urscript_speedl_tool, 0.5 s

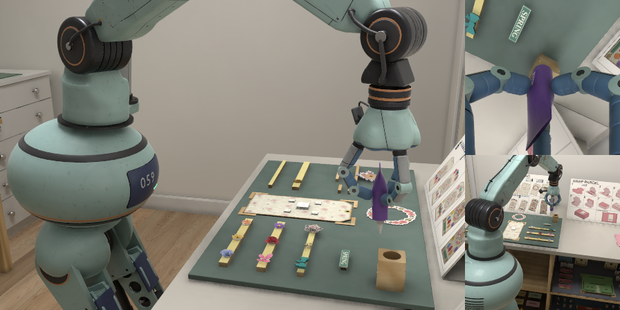R 224 308 732, 0 100 1, 96 0 -27, 20, tips 0 -21 132, 16 8 132, -14 7 132. Base. Camera 446, -1 30 95, 100 2 0

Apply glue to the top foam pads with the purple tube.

speedl(in_tool([-0.052, 0.033, 0.020, 0.00, 0.00, 0.00]), a=5)
rq_move(245)
set_thumb([0.000, 0.000, 0.000])
set_index([0.002, 0.002, 0.002])
set_middle([0.000, 0.000, 0.000])
set_base([0.000, 0.000, 0.000])
